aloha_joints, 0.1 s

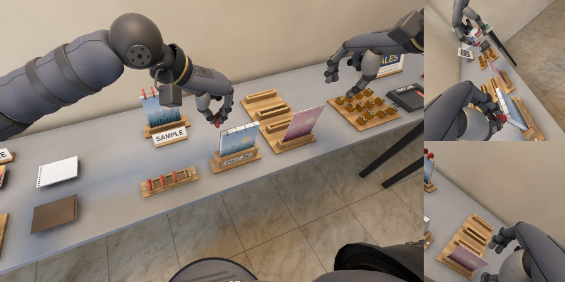R joints 2 86 24 125 86 -80 25, 429 -370 272, 1 0 -100, 99 16 0, 40, tips 15 19 125, 24 75 126, 6 74 125, -10 40 66, -21 39 60. L joints 82 21 -71 108 85 -66 4, 432 -88 220, 1 -8 -100, -16 98 -8, 0, tips 15 -40 124, 22 -55 126, 5 -54 125, -10 -42 56, -22 -42 51. Torso joints 651. Base. Camera 123 -16 554, 59 -12 -80, -20 -98 0
[1.432, 0.367, -1.242, 1.881, 1.475, -1.154, 0.075, 0.00, 0.015, -0.040, 0.124, 0.022, -0.055, 0.126, 0.005, -0.054, 0.125, -0.010, -0.042, 0.056, -0.022, -0.042, 0.051, 0.032, 1.509, 0.423, 2.180, 1.499, -1.392, 0.444, 0.42, 0.015, 0.019, 0.125, 0.024, 0.075, 0.126, 0.006, 0.074, 0.125, -0.010, 0.040, 0.066, -0.021, 0.039, 0.060, 0.651, 0.000, 0.000, 0.000]

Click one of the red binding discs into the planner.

[1.418, 0.302, -1.267, 1.828, 1.428, -1.129, 0.082, 0.00, 0.018, -0.066, 0.113, 0.021, -0.042, 0.121, 0.005, -0.042, 0.119, -0.010, -0.044, 0.055, -0.021, -0.042, 0.051, 0.032, 1.512, 0.422, 2.181, 1.501, -1.390, 0.447, 0.41, 0.015, 0.020, 0.125, 0.024, 0.075, 0.126, 0.006, 0.074, 0.126, -0.010, 0.040, 0.066, -0.021, 0.039, 0.060, 0.651, 0.000, 0.000, 0.000]
